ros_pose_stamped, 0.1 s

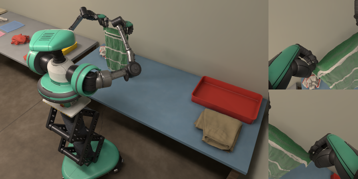R 562 -112 509, 25 9 -96, 96 10 26, 0, tips 14 45 122, 22 56 126, 4 52 125, -12 47 122, -27 49 109. L 563 86 508, 25 -11 -96, -95 15 -26, 0, tips 14 -50 120, 24 -57 126, 4 -60 127, -13 -50 122, -27 -52 109. Base. Camera -620 -976 1296, 60 41 -68, 54 -84 -3
right_pose: {position: {x: 0.5624, y: -0.1123, z: 0.5094}, orientation: {x: 0.661, y: 0.738, z: 0.119, w: 0.063}}
right_gripper: {position: 0.0000}
right_thumb: {thumb_x: 0.0145, thumb_y: 0.0451, thumb_z: 0.1218}
right_index: {index_x: 0.0219, index_y: 0.0564, index_z: 0.1263}
right_middle: {middle_x: 0.0037, middle_y: 0.0525, middle_z: 0.1253}
right_ring: {ring_x: -0.0124, ring_y: 0.0475, ring_z: 0.1217}
right_little: {little_x: -0.0274, little_y: 0.0492, little_z: 0.1093}
left_pose: {position: {x: 0.5627, y: 0.0862, z: 0.5081}, orientation: {x: -0.642, y: 0.755, z: -0.122, w: 0.060}}
left_gripper: {position: 0.0000}
left_thumb: {thumb_x: 0.0136, thumb_y: -0.0496, thumb_z: 0.1201}
left_index: {index_x: 0.0237, index_y: -0.0575, index_z: 0.1256}
left_middle: {middle_x: 0.0040, middle_y: -0.0596, middle_z: 0.1270}
left_ring: {ring_x: -0.0129, ring_y: -0.0497, ring_z: 0.1219}
left_little: {little_x: -0.0274, little_y: -0.0521, little_z: 0.1094}
base: {forward: 0.0000, left: 0.0000, turn_left: 0.000}

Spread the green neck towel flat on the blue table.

right_pose: {position: {x: 0.5626, y: -0.1129, z: 0.5095}, orientation: {x: 0.661, y: 0.738, z: 0.118, w: 0.064}}
right_thumb: {thumb_x: 0.0209, thumb_y: 0.0788, thumb_z: 0.1002}
right_index: {index_x: 0.0192, index_y: 0.0294, index_z: 0.1131}
right_middle: {middle_x: 0.0049, middle_y: 0.0404, middle_z: 0.1190}
right_ring: {ring_x: -0.0124, ring_y: 0.0481, ring_z: 0.1217}
right_little: {little_x: -0.0273, little_y: 0.0496, little_z: 0.1093}
left_pose: {position: {x: 0.5630, y: 0.0869, z: 0.5084}, orientation: {x: -0.642, y: 0.755, z: -0.122, w: 0.060}}
left_thumb: {thumb_x: 0.0202, thumb_y: -0.0783, thumb_z: 0.1017}
left_index: {index_x: 0.0197, index_y: -0.0346, index_z: 0.1149}
left_middle: {middle_x: 0.0046, middle_y: -0.0430, middle_z: 0.1188}
left_ring: {ring_x: -0.0128, ring_y: -0.0504, ring_z: 0.1219}
